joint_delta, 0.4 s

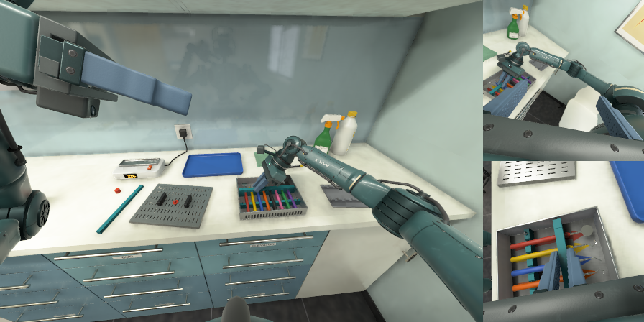R joints 69 24 -65 63 -84 78 -63, 575 -73 44, -4 57 -82, 100 7 0, 13. L joints 73 34 -14 126 -76 87 31, 325 72 418, 21 -89 -41, -90 -33 27, 110. Torso joints 422. Base. Head -1 34. Camera 118 -3 469, 83 -2 -55, -3 -100 0

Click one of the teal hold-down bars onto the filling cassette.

R486490496477496486480487 L498499499495499500495500 B500500500 E501499
